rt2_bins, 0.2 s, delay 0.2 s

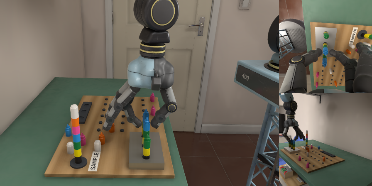R 535 60 114, 2 0 -100, 98 -18 2, 22, tips 0 -23 174, 30 103 172, 0 23 177, -30 103 173. Camera 679 599 425, -20 -90 -39, -98 21 3

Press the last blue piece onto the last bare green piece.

0 143 119 140 128 128 126 210 128 128 128 128 132 125 128 128 128 128 133 124
